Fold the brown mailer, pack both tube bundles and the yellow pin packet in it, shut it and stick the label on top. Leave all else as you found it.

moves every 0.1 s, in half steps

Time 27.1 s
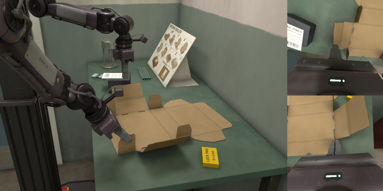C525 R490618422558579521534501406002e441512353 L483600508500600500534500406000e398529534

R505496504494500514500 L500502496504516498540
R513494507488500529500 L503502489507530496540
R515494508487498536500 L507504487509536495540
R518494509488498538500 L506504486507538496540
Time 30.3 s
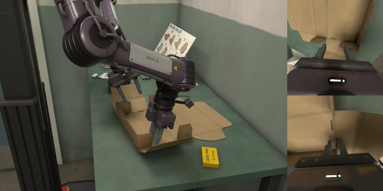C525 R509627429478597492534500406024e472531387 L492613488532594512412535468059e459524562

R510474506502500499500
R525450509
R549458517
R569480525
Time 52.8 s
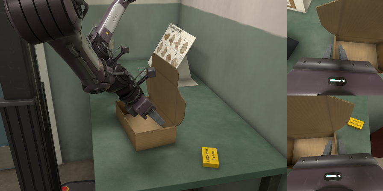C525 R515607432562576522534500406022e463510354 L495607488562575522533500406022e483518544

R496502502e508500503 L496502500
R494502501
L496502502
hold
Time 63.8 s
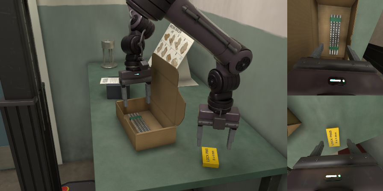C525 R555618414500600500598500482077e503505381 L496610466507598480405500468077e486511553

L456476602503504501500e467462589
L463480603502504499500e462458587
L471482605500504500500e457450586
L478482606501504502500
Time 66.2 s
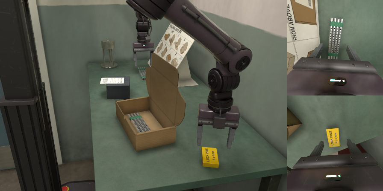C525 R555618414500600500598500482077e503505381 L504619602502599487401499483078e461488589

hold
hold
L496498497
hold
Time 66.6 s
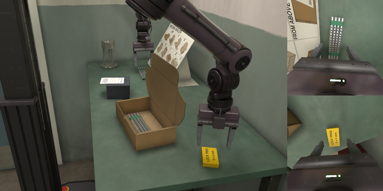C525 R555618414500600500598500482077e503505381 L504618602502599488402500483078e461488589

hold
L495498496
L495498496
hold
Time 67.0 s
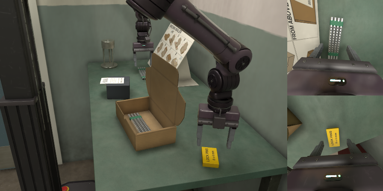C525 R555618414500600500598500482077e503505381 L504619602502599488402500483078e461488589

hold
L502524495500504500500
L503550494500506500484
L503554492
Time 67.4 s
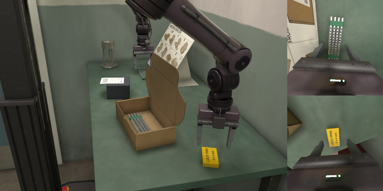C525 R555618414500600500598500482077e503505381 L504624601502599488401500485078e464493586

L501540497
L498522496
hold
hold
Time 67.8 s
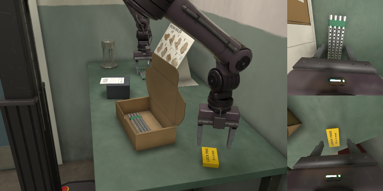C525 R555618414500600500598500482077e503505381 L505630601502599488401500485062e466499582

L499496498500502500460
L499498498500502500460
L499498498500500500460
L499498498500500500490
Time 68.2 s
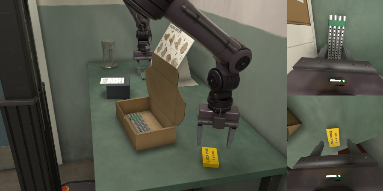C525 R555618414500600500598500482077e503505381 L505630601501599488401500486047e466499582

L498492496502500499490
L494458489502498499490
L491422473500498500500
L484422443500498500500
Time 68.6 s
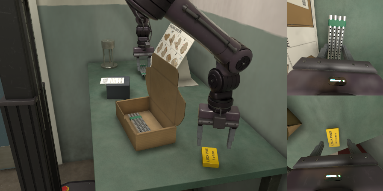C525 R555618414500600500598500482077e503505381 L504625600502599489401500485047e462490588

L475446414500498500500
L473460401500496500500
L477464399498496501500e483476511
L477466399498496501500e490482507
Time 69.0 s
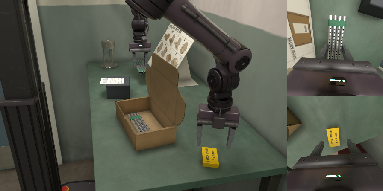C525 R555618414500600500598500482077e503505381 L499613579502599489402500482047e454482593

L475466400e496488505
L475466400500496500500e495494503
L477466399500496500500
L476468397
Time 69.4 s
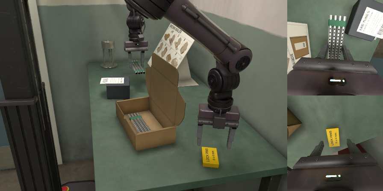C525 R555618414500600500598500482077e503505381 L494606557502599489402500479047e452480594

L479470398500498500500
L481470399500496500500
L483470398500496500500
L482472397498496501500e551520476
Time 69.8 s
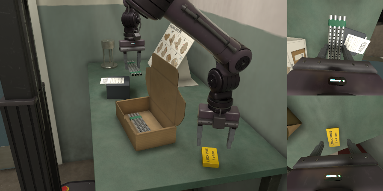C525 R555618414500600500598500482077e503505382 L490600538503599489403500477047e456483592

L485474397498496501500
L488476398500496500500
L489480396
L495484395500498500500
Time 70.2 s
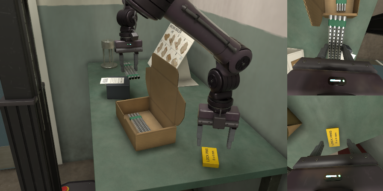C525 R555618414500600500598500482077e503505382 L487595516503599489403500474047e469489585

L495488395498496501500e574540430
L501494394e573540419
L506502395500496500500e564542410
L513512399499496498500e553540407
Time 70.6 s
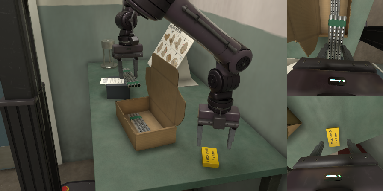C525 R555618414500600500598500482077e503505381 L488594492502599489404499472047e485499568

L518522400499496498500
L528534407499496498500
L533544415498496501500
L537552424497496499500
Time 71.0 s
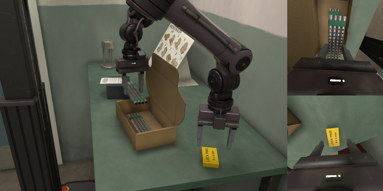C525 R555618414500600500598500482077e503505381 L494602468503599489405499469047e491507547

L538554435
L524534463499498498500
L508508489
L499498503
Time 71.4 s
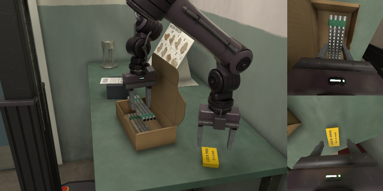C525 R555618413500600500598500482077e503505381 L499610459504599489406500467047e492511537

hold
hold
hold
L499496503
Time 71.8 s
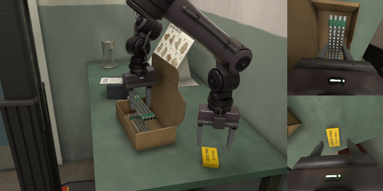C525 R555618414500600500598500482077e503505381 L499610459504599489406500467047e492511537

hold
hold
L497498504
hold
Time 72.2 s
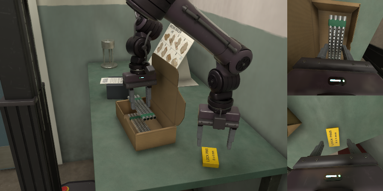C525 R555618414500600500598500482077e503505381 L500609459504599489405500467047e492511537

hold
L498546501e495510482
L499588503e486524469
L497582504e483526471
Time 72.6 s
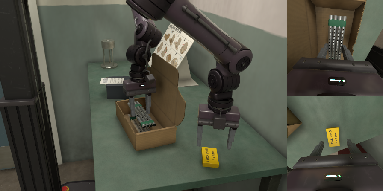C525 R555618414500600500598500482077e503505381 L500619460504599489406500467047e490514534

L497554504499500498514e487518480
L497526504
hold
hold
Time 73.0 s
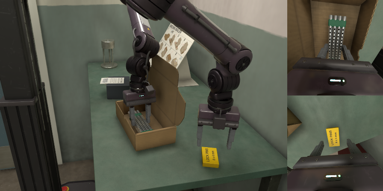C525 R555618414500600500598500482077e503505381 L500627460504599489406500467047e489516531

hold
hold
hold
hold
R495508503 L498456501
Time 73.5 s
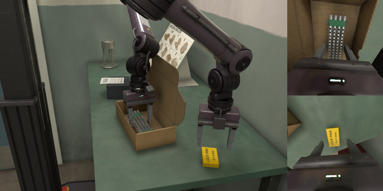C525 R555618414500600500598500482077e503505381 L500627460504599488406500467061e488516531

R494518505 L496416505500498500500
R492522506500498500500 L483416527500496500500
R492520506500498500497 L464438552500494500500e502474569
R492520506 L455456573499490498500e489476582
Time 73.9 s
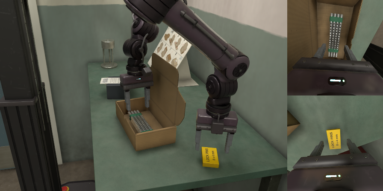C525 R554623415500600501599500483077e503507385 L496611465505599488406500465061e490511543

R493518504 L452468586497488499500e475476592
R495516503 L453474592497486499500e466472594
R496516502 L458474592497486499500
R498516501499500498497 L460472593497486499500
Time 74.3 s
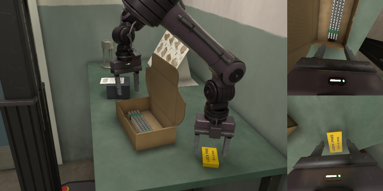C525 R554628415500600500599500483074e503509388 L486604484507599487411500455061e483505564

R498514501 L462472592497484499500
R497506499500500500497 L461472590497484499500
L462476583497484499500e431448576
R497498499500500500497 L475484551e458464544
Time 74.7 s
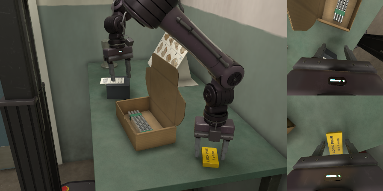C525 R553630415500600500599500483068e503510390 L479598504509599486417500445061e468495583

R497498499 L490494516499496498500e487486514
Le500498500
R499498498500500500497
hold
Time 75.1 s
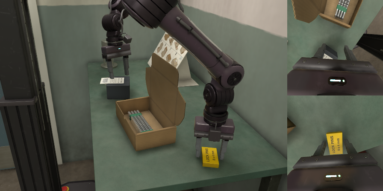C525 R554630415500600500599500483062e503510391 L478598506510598486418500443061e466493585

R497498499500500500497
hold
R498498501500500500497
hold
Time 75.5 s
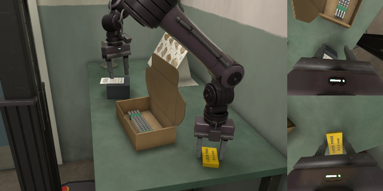C525 R554630415500600500599500483056e503511391 L477598506510598486418500443061e466493585

R497498499500500500497
hold
R497498499500500500497
hold
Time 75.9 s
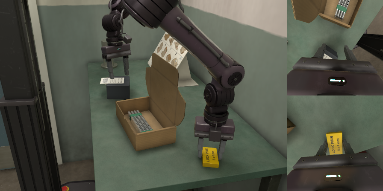C525 R554630415499600500599501483050e503511391 L478598506510598486418500443061e466493585

R497496499499500498497
hold
R497498499500500500497
hold
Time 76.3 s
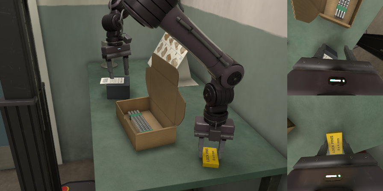C525 R554630415500600499599500483046e503510391 L478598506510598486418500443061e466493585

R495494498
R488462490502500499500
R476430476503498501500
R451436458504496500500
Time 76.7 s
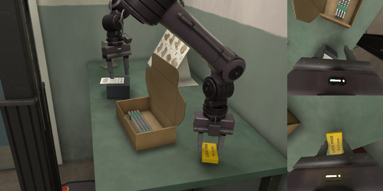C525 R551622413500600500599500484046e501506380 L478598506510598485418500443061e466493585

R425460451505494502500
R407472465504492503500
R400472489504490503500
R397474511503490501500
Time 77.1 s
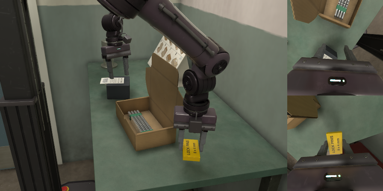C525 R536615406499600503599501489046e491500361 L477598506510598486418500443061e466493585

R401476527503488501500e469480462
R408478543503486501500e483488480
R415480558500486500500
R424486571500484500500
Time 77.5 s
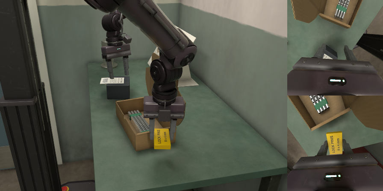C525 R513610415499600504600501499046e485498356 L478598506510598486418500443061e466493585

R437488582500482500500
R450492591499482498500
R461496599497480499500
R474500601497478499500e541544580
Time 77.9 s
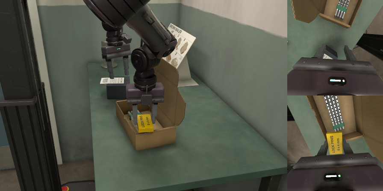C525 R501608434499600504599501514046e490506365 L478598506510598486418500443061e466493585

R485502602496478497500e544540590
R494504602496476497500
R498504596496476500500
R499502559497486499500
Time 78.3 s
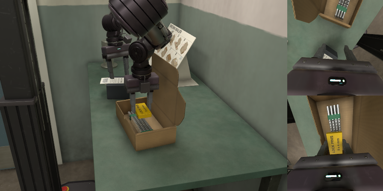C525 R500609457499600500595501531046e498514386 L478598506510598486418500443061e466493585

R498498519
hold
hold
hold
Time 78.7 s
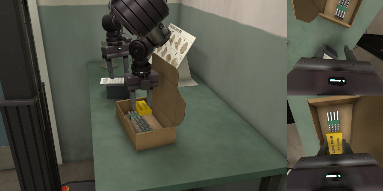C525 R500609459500600500594500533046e498515388 L477598506510598486418500443061e466493585

hold
hold
R498500496
hold
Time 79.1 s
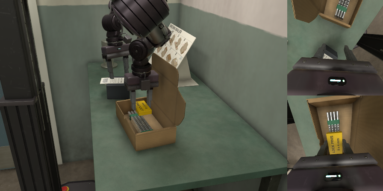C525 R500609459500600500594500533046e498515388 L478598506510598486418500443061e466493585

hold
R497498499
hold
R498520501
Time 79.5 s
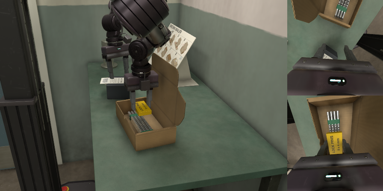C525 R500609459500600500595500533046e498515388 L478598506510598486418500443061e466493585

R499558498
R498570496
R499550498
R499526498499500498514
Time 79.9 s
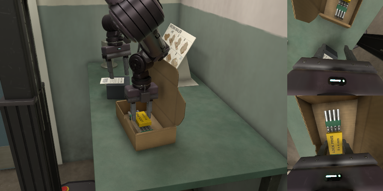C525 R500622459500600500595500533046e496518391 L478598506510598486418500443061e466493585

hold
hold
hold
hold
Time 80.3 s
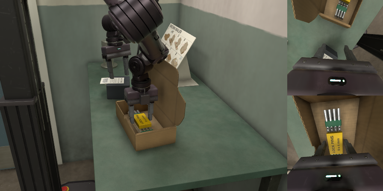C525 R500623459500600499594500533059e496518391 L478598506510598486418500443061e466493585

R500500500
hold
hold
hold
R499452494
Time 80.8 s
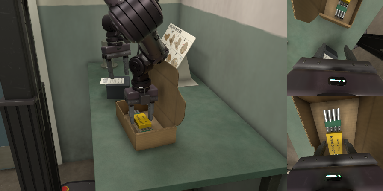C525 R500623459500600499595500533060e496518391 L478598506510598486418500443061e466493585

R502410483e517468464
R512412453
R516434431
R511462447
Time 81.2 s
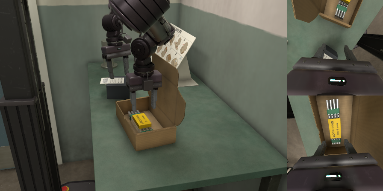C525 R503605449501600500595500532060e498511380 L478598506510598486418500443061e466493585

R502488478
hold
hold
hold
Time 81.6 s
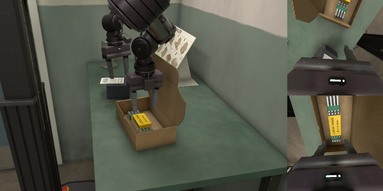C525 R503605448500600500595500533060e497509378 L478598506510598486418500443061e466493585

hold
B497498503
B490493510
B479485521
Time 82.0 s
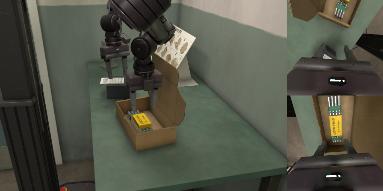C525 R502605448500600499594500534060e497510377 L476598506510598485418500442061e463493584

B468477532
R489496492502500499500 B460470541
R492496493 B455466546
B452463549
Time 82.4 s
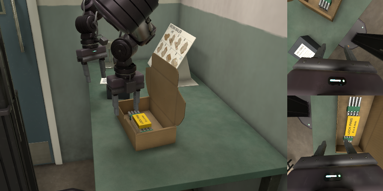C525 R485604441500600500589500546060e492509371 L452598495512598487427500432061e434493574

B451463550
B454465549
B459469544
B466474536
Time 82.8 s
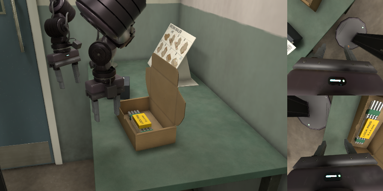C525 R471604433500600500581500559060e487509365 L430598481514598489437500422061e400493556

B474481527
B484489516
hold
hold
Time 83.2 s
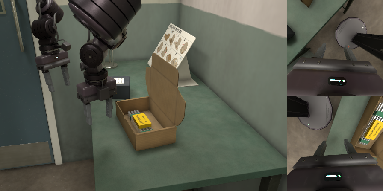C525 R467604429500600500579500562060e485509362 L424598476514598490441501419061e388493548

R543484505506504508484 L543492518496512500483 B500500500
R580466499515508512500 L585482528492526497500
R596456490521510514500 L598472528494528497500
R592454486521512514500 L594468525494526497500e541472501
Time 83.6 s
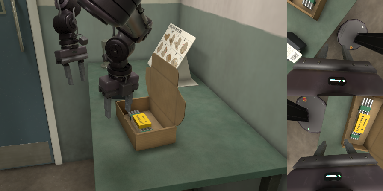C525 R482599430493599509581501558060e487503354 L439595482514598484430498429045e392490548

R594450490521514514500 L595466527494526497500e545472499
R594450494523514513500 L596466533493524495500e543476496
R592448495525514514500 L595464536495522494500
R589446494525514514500 L595464536495522496500
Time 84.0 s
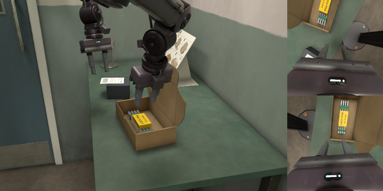C525 R505586428483594530588500548044e487495345 L463586490513596476416497445044e401484548

R593446492526516511500 L592464533496520497500
R592452495529516512500 L593464531495518496500
R589476506530516514500 L595468532497516495500e561482475
R581504517529516512500 L597474531498516496500e570482466
